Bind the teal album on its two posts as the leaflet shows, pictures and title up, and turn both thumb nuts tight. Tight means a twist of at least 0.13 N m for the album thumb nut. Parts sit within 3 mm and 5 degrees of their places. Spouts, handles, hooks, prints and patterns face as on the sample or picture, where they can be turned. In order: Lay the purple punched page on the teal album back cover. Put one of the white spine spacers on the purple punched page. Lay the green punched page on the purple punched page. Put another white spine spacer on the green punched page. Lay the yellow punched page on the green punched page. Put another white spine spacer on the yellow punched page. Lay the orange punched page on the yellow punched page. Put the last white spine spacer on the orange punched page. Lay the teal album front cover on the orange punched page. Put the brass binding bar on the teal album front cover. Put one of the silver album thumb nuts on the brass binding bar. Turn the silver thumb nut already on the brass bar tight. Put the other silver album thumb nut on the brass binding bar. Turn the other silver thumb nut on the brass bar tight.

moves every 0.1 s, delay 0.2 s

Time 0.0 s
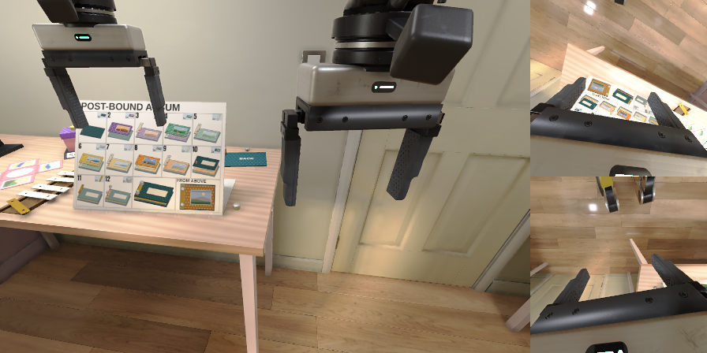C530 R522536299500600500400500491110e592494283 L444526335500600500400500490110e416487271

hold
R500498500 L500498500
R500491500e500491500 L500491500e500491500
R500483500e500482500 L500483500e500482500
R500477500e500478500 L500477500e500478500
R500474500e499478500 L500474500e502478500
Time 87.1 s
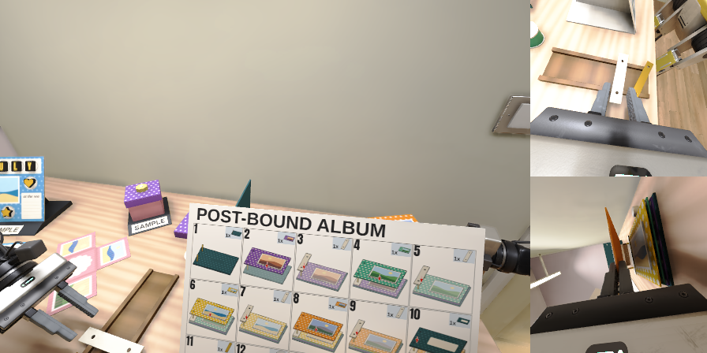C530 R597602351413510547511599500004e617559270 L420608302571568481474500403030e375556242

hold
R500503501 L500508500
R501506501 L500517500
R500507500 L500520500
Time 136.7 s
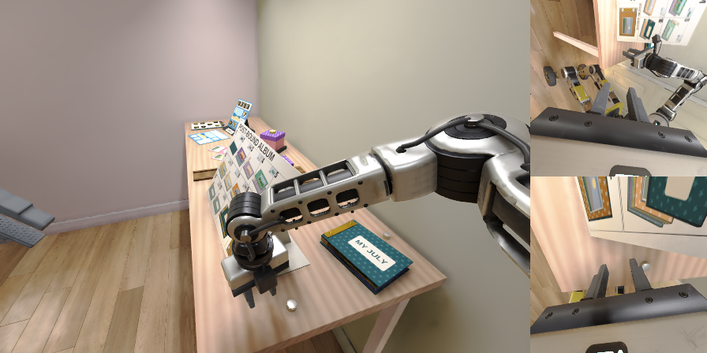C530 R499610317508600504586491550038e560528308 L426554304573568503568426504030e373547238

R508500497499483501500
R509501498498483501500
R510501499498483501500
R511500499498483501500
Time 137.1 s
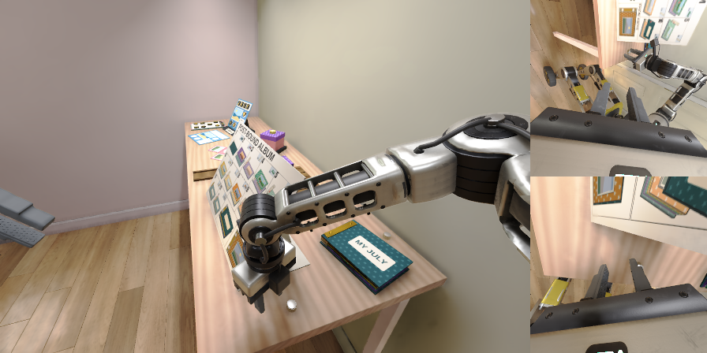C530 R503610316506600504571493570038e565528308 L426554304574568503568426504030e373547238

R511500500499483501500
R511500501499483502500
R511500502498483502500
R511501502498483501500
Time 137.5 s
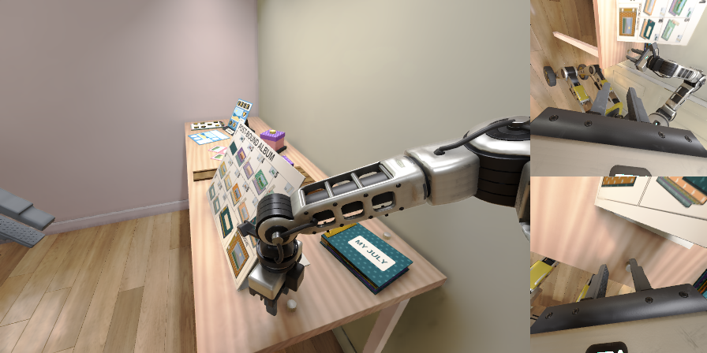C530 R508610315503600503551496586038e571528307 L426554304574568503568426504030e373546238

R511501502499483501500e510498497
R511500502499485501500
R508500502499489501500
R505501501499493500500
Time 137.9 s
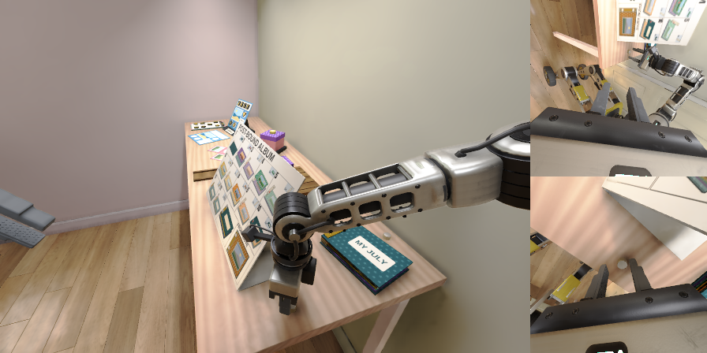C530 R512611316501600501527498596038e577529305 L426554305574568503568426504030e373547238

hold
R501500500500499500500
hold
hold
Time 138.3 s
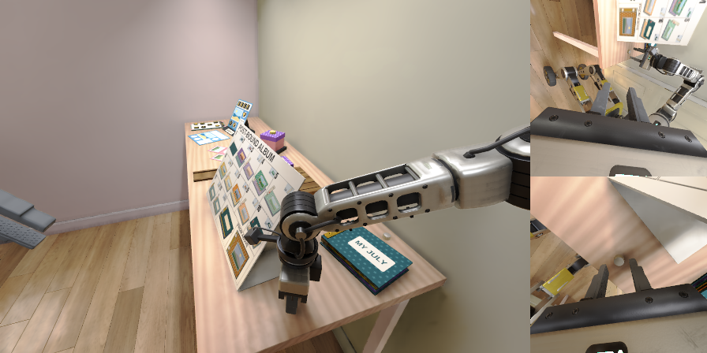C530 R514611317500600500518500598038e580529304 L426555304574568503568426504030e373547238

R500508500
R501516500
R501518500
R500514500
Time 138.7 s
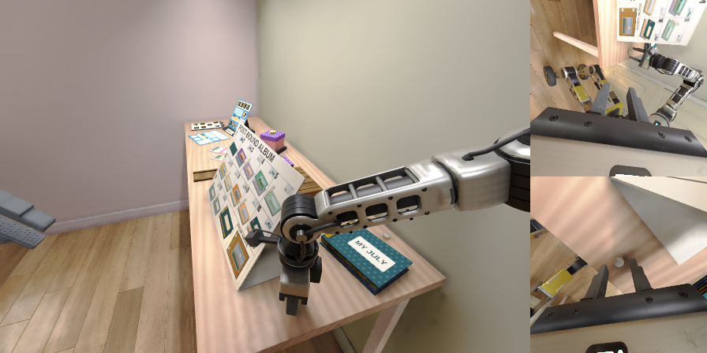C530 R515614317500600500518500598038e580529304 L426555304573568503568426504030e373547238

R499508500
R500503500
hold
R500500500500500500462
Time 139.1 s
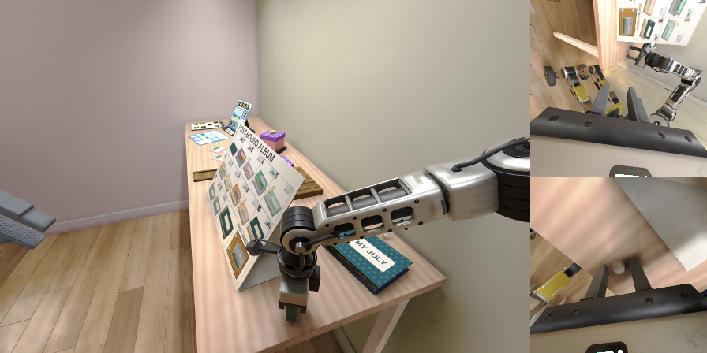C530 R514619317500600500518500598038e579533305 L426555304573568503568426504030e373547238

hold
hold
hold
hold
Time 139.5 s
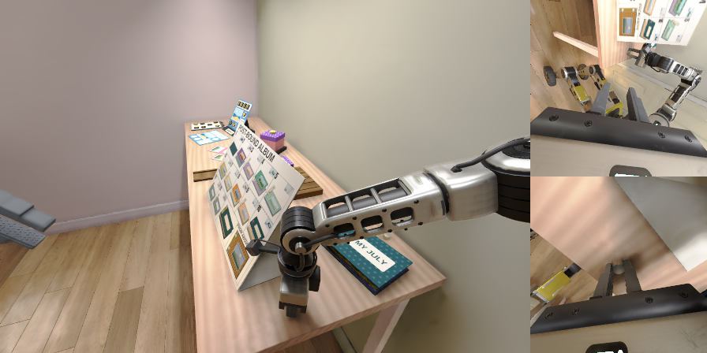C530 R515619317500600500518500598019e579533305 L426555304573568503568426504030e373547238

hold
R508493501500497500500
R519486503500493500500
R533485507500488500500
R544487512500484500500
R546488519499482500500
